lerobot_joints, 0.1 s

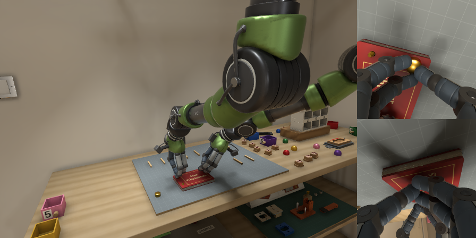R joints -38 9 56 -32 -17 -89, 476 141 42, 8 61 -78, -98 20 5, 0, tips 0 -5 144, 12 3 144, -12 4 146. L joints 1 -2 77 -10 -36 -165, 496 241 41, 0 0 -100, 98 18 0, 0, tips 0 6 142, 12 -14 146, -12 -4 144. Torso joints 824. Base. Camera -150 474 415, 90 -35 -24, -38 -92 -7
{"right_j1.pos": -37.8, "right_j2.pos": 9.1, "right_j3.pos": 55.6, "right_j4.pos": -32.1, "right_j5.pos": -16.9, "right_j6.pos": -88.7, "right_grip.pos": 0, "right_thumb_x.pos": 0.0, "right_thumb_y.pos": -5.1, "right_thumb_z.pos": 144.4, "right_index_x.pos": 11.5, "right_index_y.pos": 3.3, "right_index_z.pos": 144.5, "right_middle_x.pos": -11.5, "right_middle_y.pos": 4.2, "right_middle_z.pos": 146.2, "left_j1.pos": 1.3, "left_j2.pos": -1.8, "left_j3.pos": 76.7, "left_j4.pos": -9.6, "left_j5.pos": -35.8, "left_j6.pos": -165.3, "left_grip.pos": 0, "left_thumb_x.pos": 0.0, "left_thumb_y.pos": 6.1, "left_thumb_z.pos": 141.7, "left_index_x.pos": 11.5, "left_index_y.pos": -14.1, "left_index_z.pos": 145.8, "left_middle_x.pos": -11.5, "left_middle_y.pos": -4.5, "left_middle_z.pos": 143.7, "t1.pos": 824.2, "forward.pos": 0.0, "left.pos": 0.0, "turn_left.pos": 0.0}

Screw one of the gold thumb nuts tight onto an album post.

{"right_j1.pos": -37.8, "right_j2.pos": 9.1, "right_j3.pos": 55.1, "right_j4.pos": -32.4, "right_j5.pos": -16.9, "right_j6.pos": -88.5, "right_grip.pos": 0, "right_thumb_x.pos": 0.0, "right_thumb_y.pos": -3.3, "right_thumb_z.pos": 144.0, "right_index_x.pos": 11.5, "right_index_y.pos": 4.8, "right_index_z.pos": 145.5, "right_middle_x.pos": -11.5, "right_middle_y.pos": 3.7, "right_middle_z.pos": 145.6, "left_j1.pos": 2.0, "left_j2.pos": -1.8, "left_j3.pos": 76.3, "left_j4.pos": -7.3, "left_j5.pos": -34.8, "left_j6.pos": -168.8, "left_grip.pos": 0, "left_thumb_x.pos": 0.0, "left_thumb_y.pos": -12.6, "left_thumb_z.pos": 130.3, "left_index_x.pos": 11.5, "left_index_y.pos": 9.0, "left_index_z.pos": 135.8, "left_middle_x.pos": -11.5, "left_middle_y.pos": 7.8, "left_middle_z.pos": 136.0, "t1.pos": 823.7, "forward.pos": 0.0, "left.pos": 0.1, "turn_left.pos": 0.0}
